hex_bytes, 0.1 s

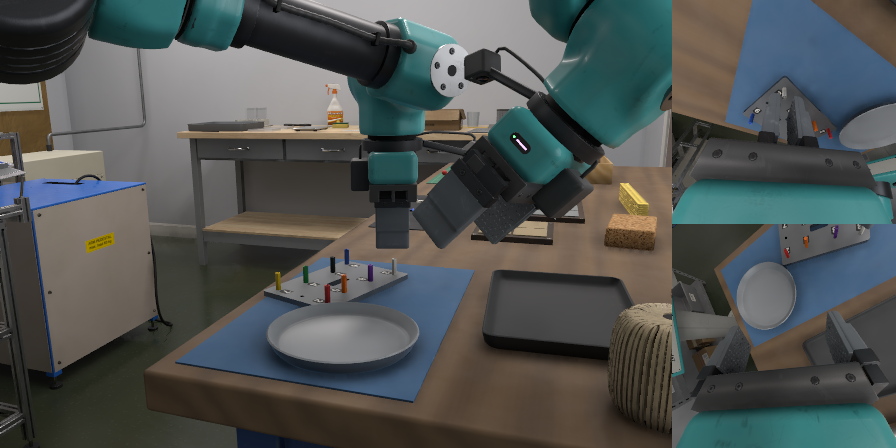R 110 110 491, -61 73 31, 61 18 77, 94. L 64 169 680, 0 100 1, -7 1 -100, 13. Camera 224, 0 22 98, 100 2 0

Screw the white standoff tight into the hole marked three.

80080080080080080000078D8127DA8418378F36FB
